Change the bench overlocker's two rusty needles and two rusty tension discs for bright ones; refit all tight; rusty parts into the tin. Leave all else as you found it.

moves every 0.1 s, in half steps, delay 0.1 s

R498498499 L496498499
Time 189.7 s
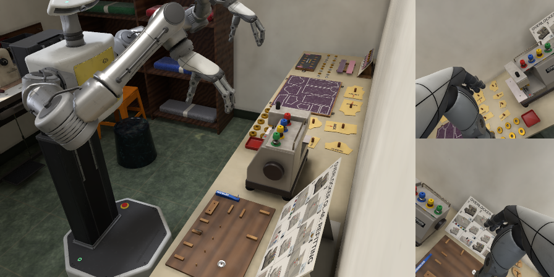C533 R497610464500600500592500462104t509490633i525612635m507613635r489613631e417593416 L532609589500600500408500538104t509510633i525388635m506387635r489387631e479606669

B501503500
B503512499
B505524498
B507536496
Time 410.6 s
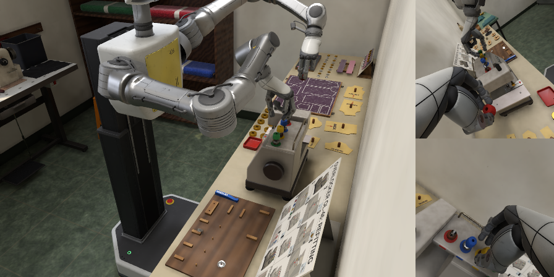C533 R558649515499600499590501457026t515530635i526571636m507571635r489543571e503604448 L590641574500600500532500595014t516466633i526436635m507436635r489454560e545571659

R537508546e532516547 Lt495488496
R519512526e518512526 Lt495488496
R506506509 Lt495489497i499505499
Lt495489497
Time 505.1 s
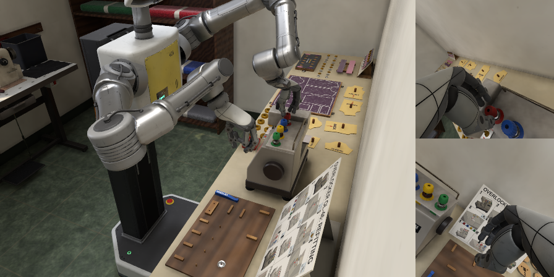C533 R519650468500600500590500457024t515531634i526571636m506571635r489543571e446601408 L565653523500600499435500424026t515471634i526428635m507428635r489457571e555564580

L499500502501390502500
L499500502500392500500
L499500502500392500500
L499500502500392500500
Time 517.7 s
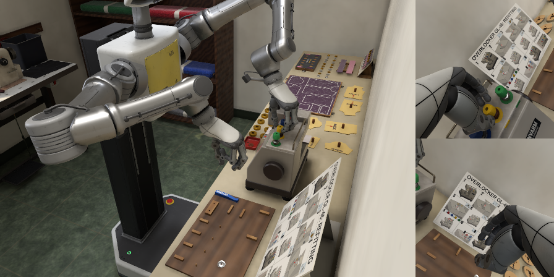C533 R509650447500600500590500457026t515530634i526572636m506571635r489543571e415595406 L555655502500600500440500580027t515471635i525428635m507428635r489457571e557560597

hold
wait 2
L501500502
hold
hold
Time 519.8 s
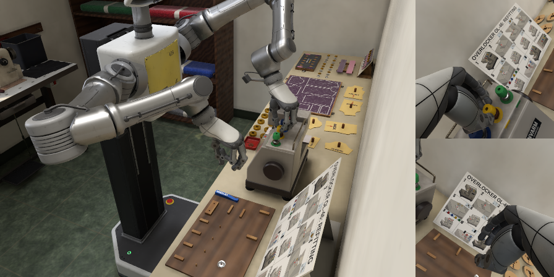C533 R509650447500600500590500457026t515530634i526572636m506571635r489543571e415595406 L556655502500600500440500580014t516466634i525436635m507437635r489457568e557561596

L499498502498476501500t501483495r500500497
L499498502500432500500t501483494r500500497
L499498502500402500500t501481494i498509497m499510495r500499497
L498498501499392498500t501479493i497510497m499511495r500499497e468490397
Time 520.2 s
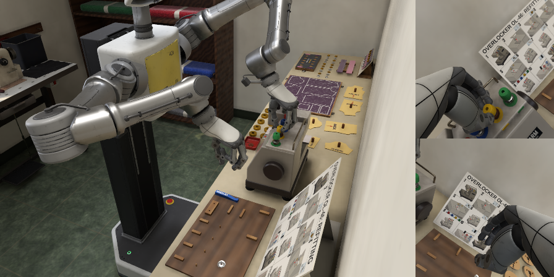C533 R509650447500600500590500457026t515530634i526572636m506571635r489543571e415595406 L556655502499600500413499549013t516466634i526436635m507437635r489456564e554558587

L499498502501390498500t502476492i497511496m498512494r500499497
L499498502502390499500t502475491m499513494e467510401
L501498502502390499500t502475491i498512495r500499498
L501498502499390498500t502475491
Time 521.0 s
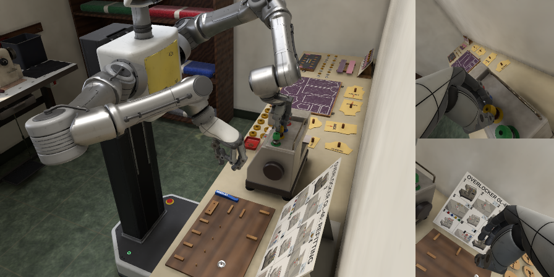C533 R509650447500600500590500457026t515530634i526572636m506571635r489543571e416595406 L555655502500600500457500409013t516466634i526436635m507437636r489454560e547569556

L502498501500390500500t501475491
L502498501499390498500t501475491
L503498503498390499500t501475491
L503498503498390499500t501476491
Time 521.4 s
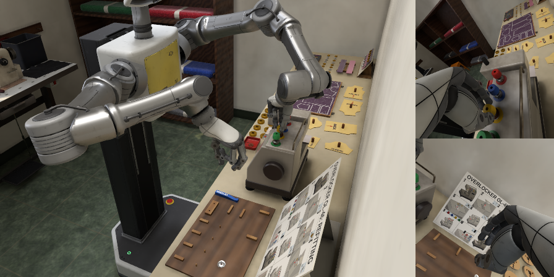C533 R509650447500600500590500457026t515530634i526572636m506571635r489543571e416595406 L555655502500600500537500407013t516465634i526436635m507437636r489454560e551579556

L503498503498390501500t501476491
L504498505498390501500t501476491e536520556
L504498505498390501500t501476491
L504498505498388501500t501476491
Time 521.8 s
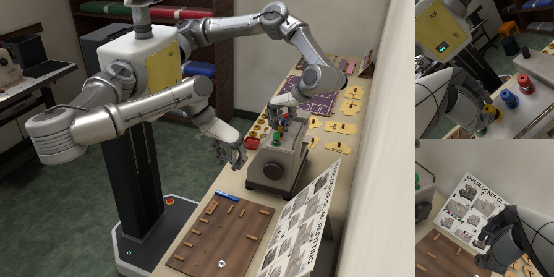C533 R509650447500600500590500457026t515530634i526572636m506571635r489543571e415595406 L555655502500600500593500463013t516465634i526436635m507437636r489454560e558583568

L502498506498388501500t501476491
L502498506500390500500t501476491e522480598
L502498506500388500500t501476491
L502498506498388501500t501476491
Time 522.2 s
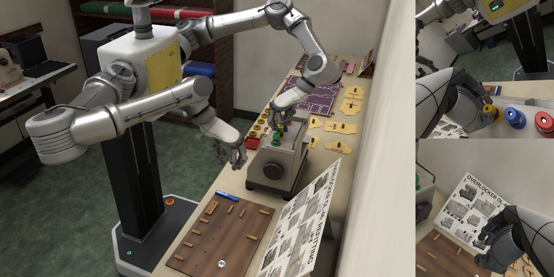C533 R509650447500600500590500457026t515530634i526572636m506571635r489543571e415595406 L555655502500600501590499543013t516465634i526436635m507437636r489454560e563579589

L500498506498390501500t501476491
L500498506498390501500t501476491e478430556
L500498506498414501500t501476491
L500498506498458501500t501476491
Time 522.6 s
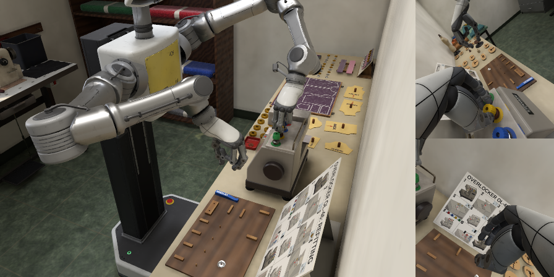C533 R509650447500600500590500457026t515530634i526572636m506571635r489543571e415595406 L556655502500600500537500593013t516465634i526436635m507437636r489454560e560566601

L499498504500488500500t501476491
Lt501476491
Lt500476491
Lt500488496i499506498m499507497
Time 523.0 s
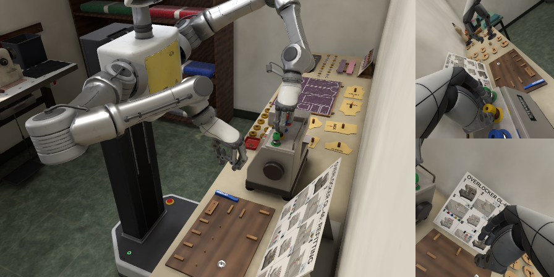C533 R509650447500600500590500457026t515530634i526572636m506571635r489543571e415595406 L556655502500600500532500595013t516465634i526436635m507437636r489454560e559564601

Lt500501500i500501500m500501500
Li500499500m500499500
hold
Lt500500499i500499500m500499500
Lt500501500i500499500
Lt499505500i499495500m500495500r500500501
Li499493499m500492499r500502505
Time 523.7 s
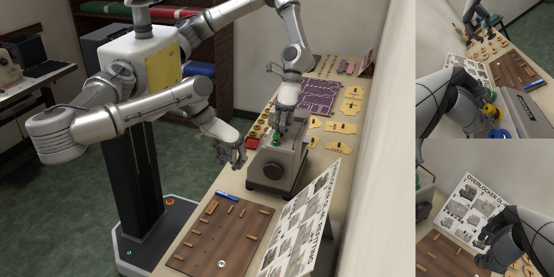C533 R509650447500600500590500457026t515530634i526572636m506571635r489543571e415595406 L556655502500600500532500595018t516468634i527433636m507434636r489454560e559564602

Lt499503500m500491498r500503507
Lt500499500i500498500m500496499r500503507
L499496502500524500500t500499500m500501500r500501506
L499492502500568500500r500500504
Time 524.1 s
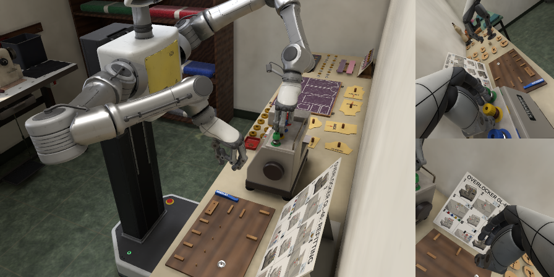C533 R509650447500600500590500457026t515530634i526572636m506571635r489543571e415595406 L556655502500600500534500594028t515471634i526427635m507426635r489457567e560566601

L501490502500598500500i500501500
L501490502500608500500r500500502
L498490501500610500500r500500501
L496492501500610500500
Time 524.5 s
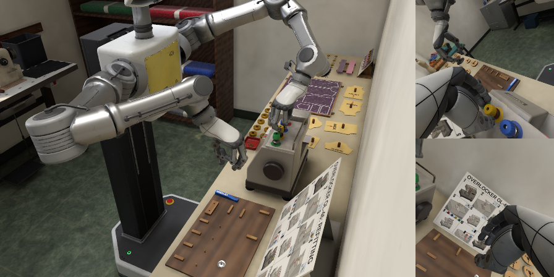C533 R509650447500600500590500457026t515530634i526572636m506571635r489543571e415595406 L556653502501600499587500549026t515471634i526428636m507428635r489457571e563578589

L497496503502610501500
L499498502502610499500
L499498502502610499500e463510394
L497498503502610499500
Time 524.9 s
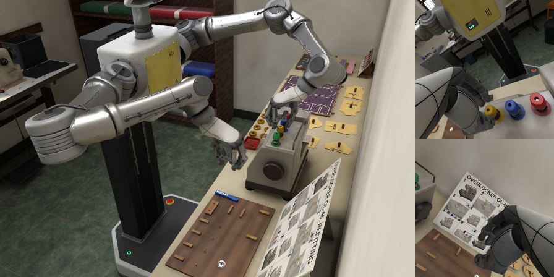C533 R509650447500600500590500457026t515530634i526572636m506571635r489543571e415595406 L556653502500600498595500470026t515471634i526428635m507428635r489457571e559582569

L497498503501610498500
L497496503501610498500
L499496502503610497500
L499498502501608498500
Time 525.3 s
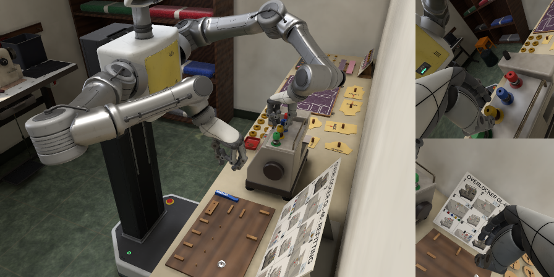C533 R509650447500600500590500457026t515530634i526572636m506571635r489543571e415595406 L556653502499600499543499410026t515471634i526428635m507428635r489457571e551579557

L499498502501610498500e471454483
L499496502501610498500
L499496502499610498500
L499496504499608498500
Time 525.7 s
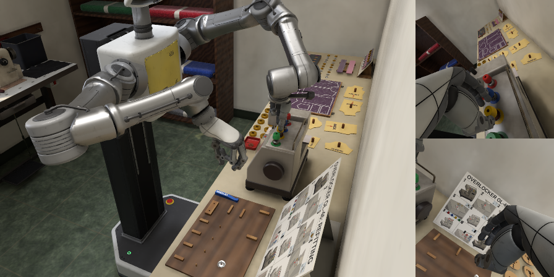C533 R509650447500600500590500457026t515530634i526572636m506571635r489543571e416595406 L556653502499600500463500407026t515471634i526428635m507428635r489457571e547568557

L499496504499608498500e498452538
L499498502500610500500
L499498502500608500500
L499496502498608501500
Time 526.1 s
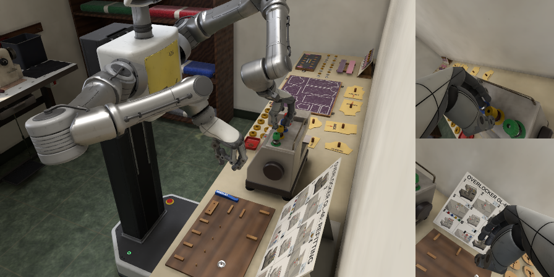C533 R509650447500600500590500457026t515530634i526572636m506571635r489543571e416595406 L556653502500600501407500464026t515471634i526428635m507428635r489457571e548559568

L499500502498608501500e526488586
L499504504498608501500
L499506504498608501500
L499508504498608501500e537530598
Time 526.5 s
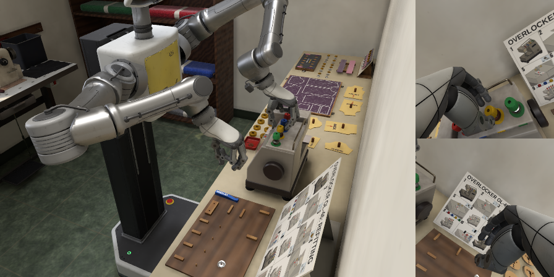C533 R509650447500600500590500457026t515530634i526572636m506571635r489543571e415595406 L556654502500600501410500544026t515471634i526428635m507428635r489457571e555559588

L501508504498582501500e528530571
L501502504496540501500e514518536
hold
hold
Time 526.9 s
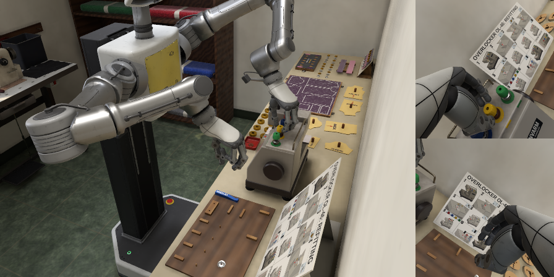C533 R509650447500600500590500457026t515530634i526572636m506571635r489543571e415595406 L556655502501600500441500581026t515471634i526428635m507428635r489457571e558562598

hold
hold
hold
L499500504
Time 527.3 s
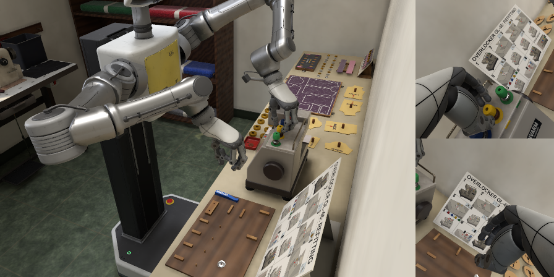C533 R509650447500600500590500457026t515530634i526572636m506571635r489543571e415595406 L556655502500600500441500580026t515471634i526428635m507428635r489457571e558562598

L499500504
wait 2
Lt500499500i500502500m500502500
Lt501496500i500505500m500505500
Li500505500
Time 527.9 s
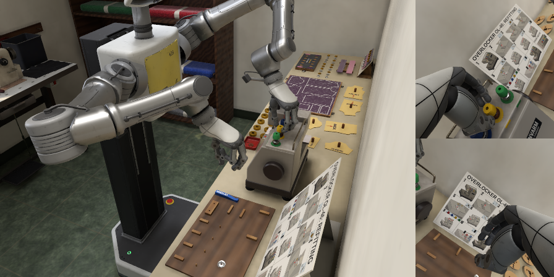C533 R509650447500600500590500457026t515530634i526572636m506571635r489543571e415595406 L556655503500600500440500580023t515470634i526430636m507430635r489457571e558562598

Lt501496500i500505500m500505500
Lt501497500i500506500m500505500
Lt500501500i500501500m500505500
Lm500505500
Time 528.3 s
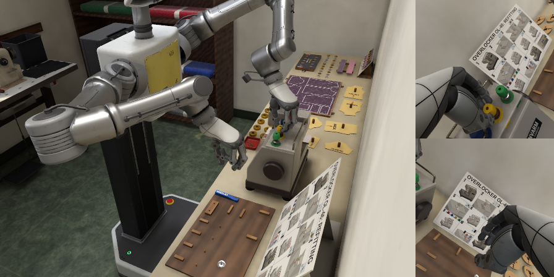C533 R509650447500600500590500457026t515530634i526572636m506571635r489543571e415595406 L556655502500600500440500580017t516468634i526434636m507436636r489457571e558562598

Lt500496499i499505498m499501499
Lt501489498i499509498m499504498r500499498
Lt501484495i498511497m499506496r500500497
Lt501486496i498509497r500500497
Lt501486496i498510497m500506497r500500497
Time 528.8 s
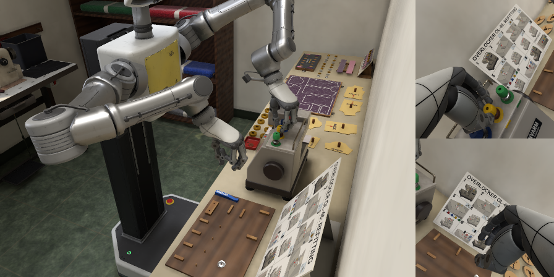C533 R509650447500600500590500457026t515530634i526572636m506571635r489543571e415595406 L556655502500600500440500580013t516466634i526435636m507438635r489457569e558562598

L499498502500492500500t501486496r500500497
L497498505500456500500t501486496r500500497
L497498503500414500500t501485496i498511497r500500497
L498498501502394499500t501485495i498512496m499507497r500499497e470482396
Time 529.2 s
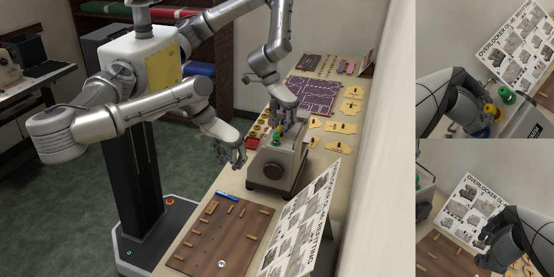C533 R509650447500600500590500457026t515530634i526572636m506571635r489543571e415595406 L556655503499600499418500557013t516466634i526435636m507438634r489456565e556560590

L498498501502390499500t501482494r500499497
L499498502502390499500t501480493i497512495m499507497r500499497
L499498502501390498500t501480494i497512496r500499498
L501498502501390498500t501480494
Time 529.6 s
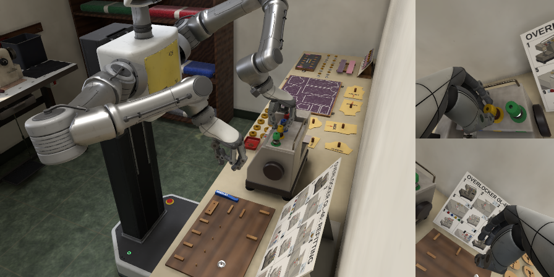C533 R509650447500600500590500457026t515530634i526572636m506571635r489543571e416595406 L556655503500600500402499479013t516466634i526436636m506439634r489455561e550561570

L501498502500390500500t501479493m500506498r500498499e482536426
L501498502500390500500t501479493i498511496m500505498
L502498501500390500500t501479493
L502500501500390500500t501479493
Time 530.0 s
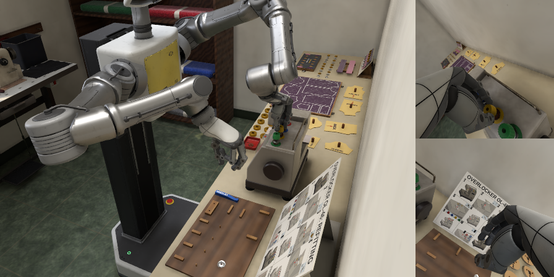C533 R508650447500600500590500457026t515530634i526572636m506571635r489543571e416595406 L555655503500600500448500414013t516467634i526436636m506439635r489453560e548569558

L502500501500390500500t501479493e502546470
L503500503500390500500t501479493e503536481
L505498503500390500500t501479493
L505498503500390500500t501479493
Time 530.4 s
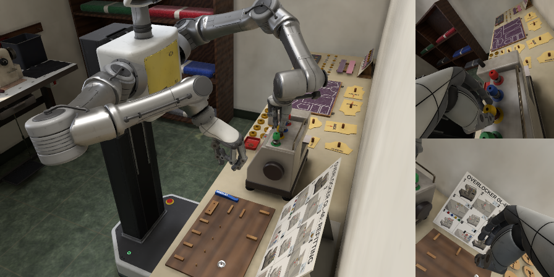C533 R508650447500600500590500457026t515530634i526572636m506571635r489543571e416595406 L555655502500600500527500404013t516466634i526436636m506439635r489453560e550577555

L505500505498390501500t500480493i497512495
L505500505498388501500t500480493e536526550
L504500507498388501500t500480493
L504500507498390501500t500481493
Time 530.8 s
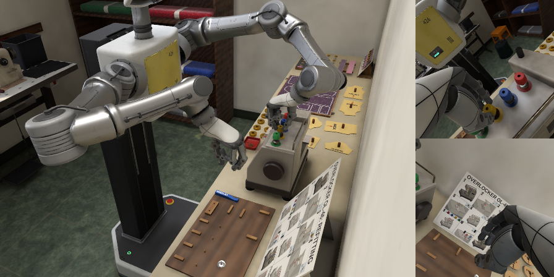C533 R509650447500600500590500457026t515530634i526572636m506571635r489543571e416595406 L555655502501600500589500454013t516466634i526435636m506438635r489453560e557582566

L504498507498390501500t500480494
L504498507498390501500t500481494
L502498508498388501500t500481494i498514496
L502500508498388501500t499481493i498514495
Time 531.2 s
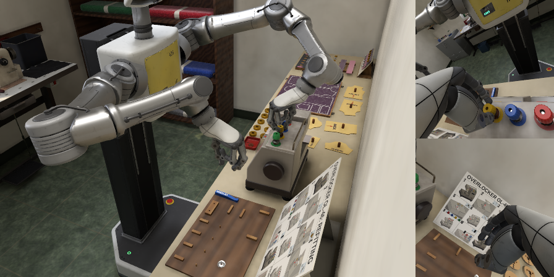C533 R509650447500600500590500457026t515530634i526572636m506571635r489543571e415595406 L556655502501600501594499533013t516465634i526435636m506438635r489453560e563579586

L500500508498388501500t499481493
L500500508498390501500t499481494
L500498508496398501500t499481494
L498498509496434501500t499482494
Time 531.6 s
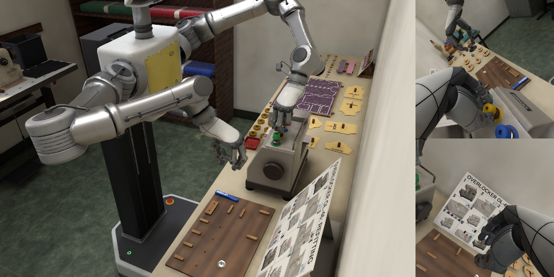C533 R509650447500600500590500457026t515530634i526572636m506571635r489543571e415595406 L556655502500600501542499591012t516465634i527435636m506438635r489453560e561568601

Lt499482494i496515495m501507498
Lt499482494
Lt499482494
Lt499486496i498512496m500505498
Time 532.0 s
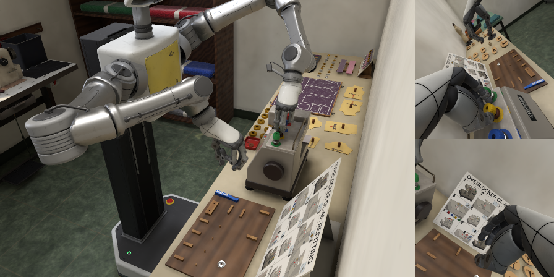C533 R509650447500600500590500457026t515530634i526572636m506571635r489543571e415595406 L556655502500600499532501595013t516465634i526434636m507437636r489453560e560565603

Lt499495499i500504499m500502499
Lt500501500i501500500m499500500
Li500499500m500499500
Lt500501500
Li499499500m500499500
Lt500503499i499498499m500497499
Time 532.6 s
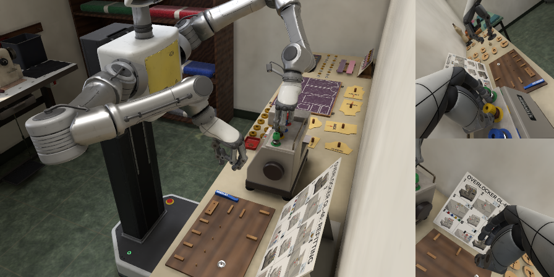C533 R509650447500600500590500457026t515530634i526572636m506571635r489543571e415595406 L556655502500600499532501595017t516466634i527432637m507435636r489453560e560565603

Lt499505500i499494499m500492499r500501503
Lt499504500m500492499r500501505
Li500497500m500494500r500501506
L501498502500506500500i500501500m500499500r500501506
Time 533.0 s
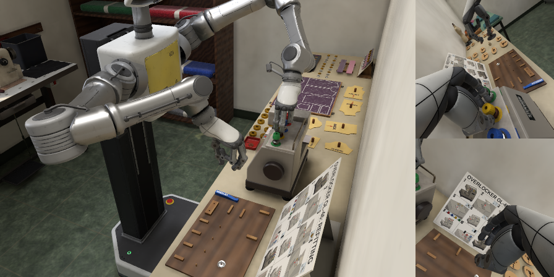C533 R509650447500600500590500457026t515530634i526572636m506571635r489543571e415595406 L556655503500600500532500595027t515470634i526427636m507428635r489454564e560565603

L500494500500544500500r500501505
L501490502499586498500m500502500r500502504
L501490502500606500500e519560439
L501490502500610500500r500501502e507548413
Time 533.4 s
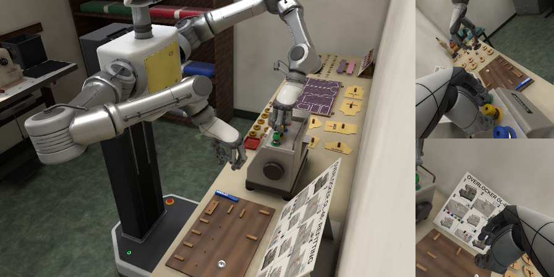C533 R509650447500600500590500457026t515530634i526572636m506571635r489543571e415595406 L556654503501600500568500573027t515471634i526428636m507428635r489456570e563575597

L498492501500610500500e497540397
L496496501502610499500
L496496501502610499500
L497496503502610499500
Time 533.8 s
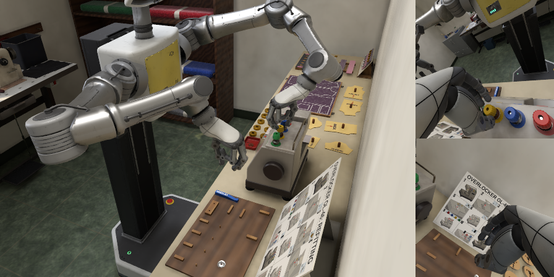C533 R509650447500600500590500457026t515530634i526572636m506571635r489543571e415595406 L556653503500600499600500500026t515471634i526428636m507428635r489457572e561582576

L499498502502610499500
L499498502501610498500
L497498503501610498500e457482425
L497496503501610498500
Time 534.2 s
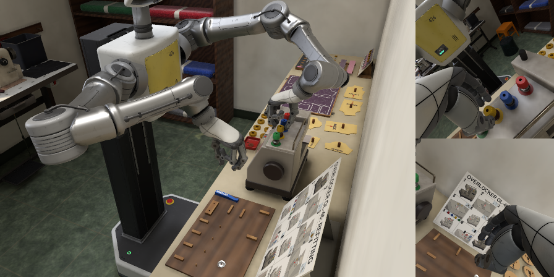C533 R509650447500600500590500457026t515530634i526572636m506571635r489543571e415595406 L556653503499600499568499427026t515471634i526428636m507428635r489457572e554581560

L497496503501610498500
L499498502501610498500
L501498502501610498500
L501496502501610498500
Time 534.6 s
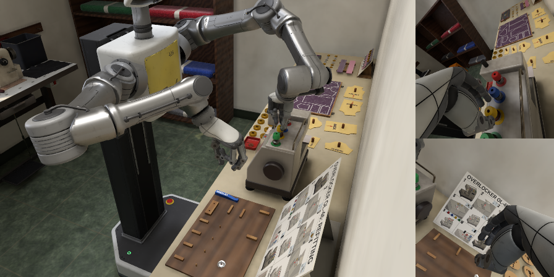C533 R509650447500600500590500457026t515530634i526572636m506571635r489543571e416595406 L556653503499600499494499400026t515471634i526428636m507428635r489457572e548572556

L499496502501610498500e486448516
L499496502499610498500
L499496502500610500500
L499498502500610500500
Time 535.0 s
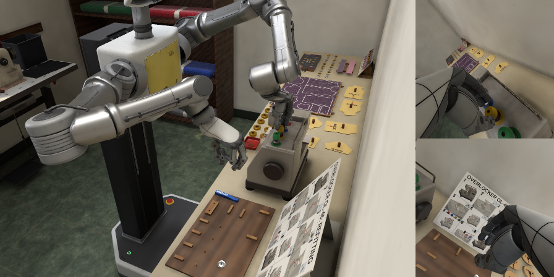C533 R509650447500600500590500457026t515530634i526572636m506571635r489543571e416595406 L556653502500600500422500437026t515471634i526428636m507428635r489457572e547562563

L499498504500608500500
L499498504498608501500e522480581
L499502502498608501500
L497504503498608501500
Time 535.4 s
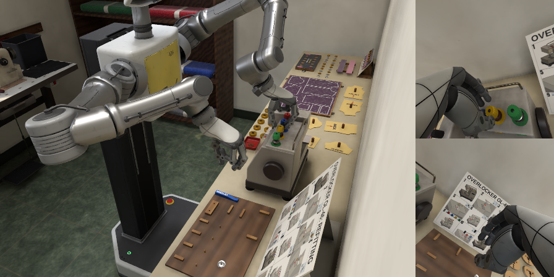C533 R509650447500600500590500457026t515530634i526572636m506571635r489543571e415595406 L556653503500600501401500514026t515471634i526428636m507428635r489457572e552558580

L497508503498610501500
L499508504498602501500e531532591
L501504504496562501500e517522555
L502498501496522501500
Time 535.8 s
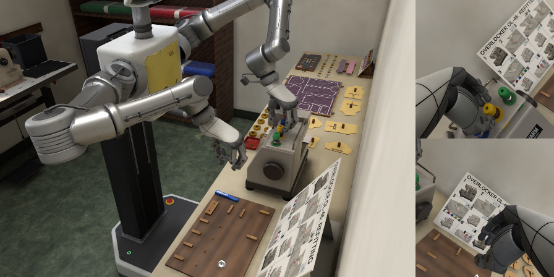C533 R509650447500600500590500457026t515530634i526572636m506571635r489543571e415595406 L556655503501600501437500578026t515471634i526428636m507428635r489457572e558562597

hold
hold
hold
L499500504
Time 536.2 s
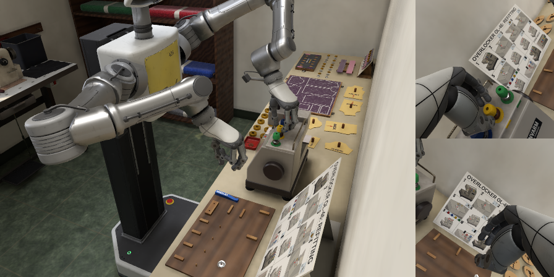C533 R509650447500600500590500457026t515530634i526572636m506571635r489543571e415595406 L556655502500600500441500581026t515471634i526428636m507428635r489457572e558562598

Lt500497500i500504500m500503500
Lt501495500i500506500m500504500
L499498502i500506500m500504500
Lt501496500i500506499m500504500
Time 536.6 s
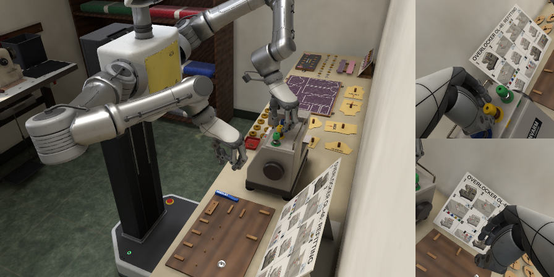C533 R509650447500600500590500457026t515530634i526572636m506571635r489543571e415595406 L556655503500600500441500580020t516468634i526432636m507431635r489457572e558562598

Lt500501500i500504500m500504500
Li499501500m500504501
Lm500504501
Lm500505500
